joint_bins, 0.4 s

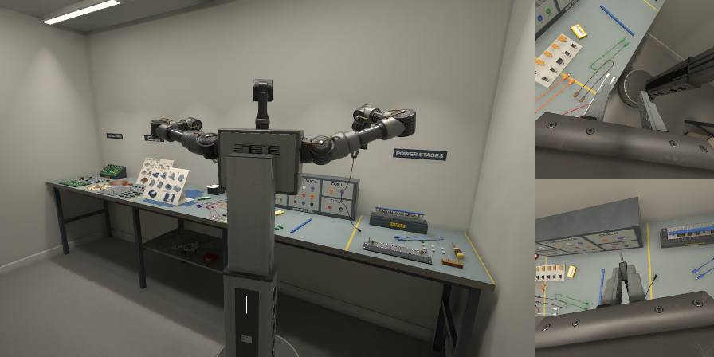R joints 143 68 -121 118 -72 2 145, 522 -443 474, 56 5 -83, -7 -99 -12, 11. L joints 125 73 -116 102 -75 48 45, 428 399 412, -5 -65 -76, -99 -8 13, 44. Torso joints 917. Base. Camera -1076 -295 659, 95 22 -21, 23 -97 1

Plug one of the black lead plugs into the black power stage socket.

83 84 126 132 149 86 168 1 129 129 129 131 128 127 131 101 128 128 128 128
